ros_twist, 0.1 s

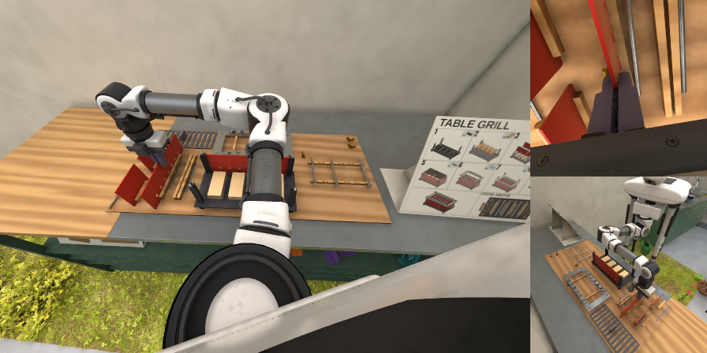R 724 206 84, 0 0 -100, -32 -95 0, 3. Base. Head -16 53. Camera 241 -21 535, 58 -17 -80, -28 -96 0

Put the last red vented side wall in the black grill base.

twist: {linear: {x: 0.000, y: -0.001, z: 0.045}, angular: {x: 0.00, y: 0.00, z: 0.00}}
gripper: {position: 0.000}
cmd_vel: {linear: {x: 0.000, y: 0.000}, angular: {z: 0.00}}
head: {pan: 0.00, tilt: 0.00}
